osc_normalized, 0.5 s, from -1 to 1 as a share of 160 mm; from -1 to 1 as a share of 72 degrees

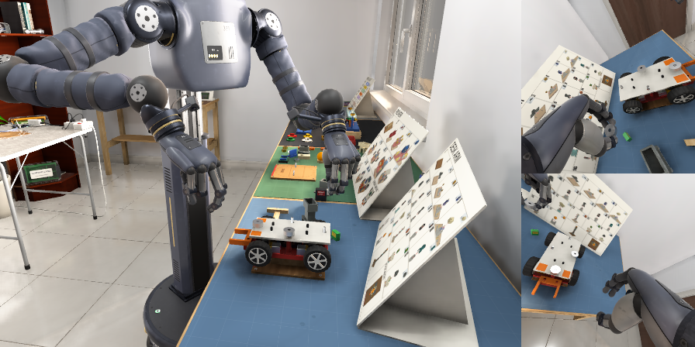R 471 -331 941, 0 0 -100, 97 26 0, 36, tips 15 21 124, 24 72 125, 6 72 125, -10 40 66, -21 40 59. L 533 14 891, -1 -2 -100, -84 55 0, 17, tips 13 -28 125, 24 -58 126, 6 -61 125, -10 -43 56, -22 -42 51. Base. Camera 996 -686 1216, -68 66 -33, 70 72 0

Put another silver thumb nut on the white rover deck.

[0.000, 0.000, 0.000, 0.000, 0.000, 0.000, 0.26, 0.000, 0.000, 0.000, 0.000, 0.000, 0.000, 0.000, 0.000, 0.000, 0.000, 0.000, 0.000, 0.000, 0.000, 0.000, 0.282, -0.506, 0.003, -0.002, 0.004, -0.061, 0.96, 0.000, 0.000, 0.000, 0.000, 0.000, 0.000, 0.000, 0.000, 0.000, 0.000, 0.000, 0.000, 0.000, 0.000, 0.000, 0.000, 0.000, 0.000]
